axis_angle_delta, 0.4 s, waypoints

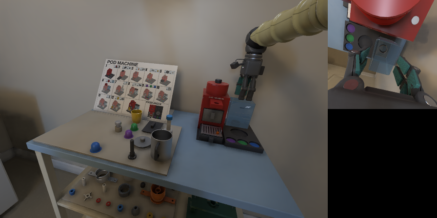R 989 -455 173, 0 -1 -100, 100 -2 0, 74. Camera 280 -238 341, 91 18 -38, 22 -97 7

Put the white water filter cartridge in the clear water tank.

position: -3.6 4.2 6.8; rotation: -0.01 0.00 1.00 8.4; gripper: 6.4
